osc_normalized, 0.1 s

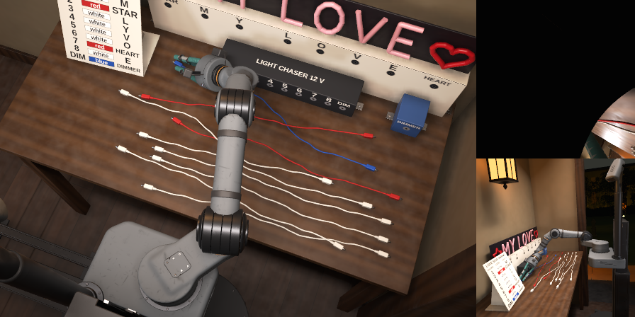R 706 263 29, 28 80 -53, -17 -51 -85, 25. Base. Camera -74 -238 1522, 34 14 -93, 35 -94 -1

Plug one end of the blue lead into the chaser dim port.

[0.004, 0.002, -0.009, 0.000, 0.000, 0.000, 0.60, 0.000, 0.000, 0.000]
